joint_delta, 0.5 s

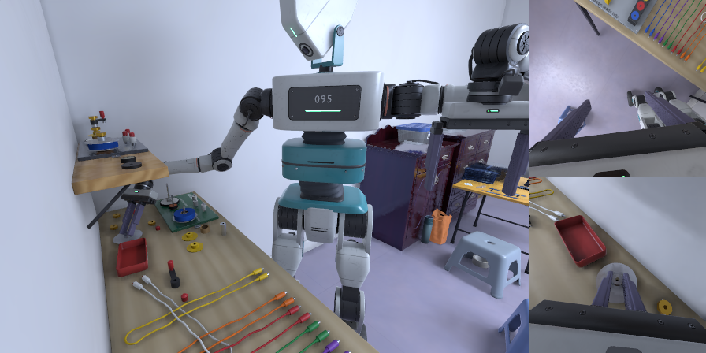R joints -22 34 62 69 75 -71 110, 268 -697 28, 67 1 -74, 1 -100 0, 24. L joints 99 72 -79 123 -76 105 -127, 350 311 318, 0 0 -100, 0 -100 0, 128. Torso joints 389. Base. Camera 935 51 515, -91 -27 -32, -28 96 -3

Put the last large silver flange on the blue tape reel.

R398424579644552417485492 B500500500
